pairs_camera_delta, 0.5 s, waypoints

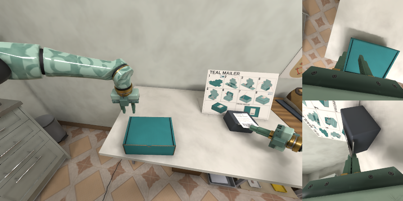R 534 145 567, -58 -27 76, 16 88 44, 1. L -108 49 529, 0 72 70, 100 -1 0, 36. Base. Head 0 38. Camera 1395, 0 -79 -61

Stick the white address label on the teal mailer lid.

R: position x=+0 y=-15 z=-11 rotation rx=-0.3 ry=-0.2 rz=+0.2 grip=-1 | L: position x=+1 y=-1 z=+1 rotation rx=+0.0 ry=+0.0 rz=+0.1 | base forward=+0 left=+0 turn_left=+0.0 | head pan=+0.1 tilt=+0.1
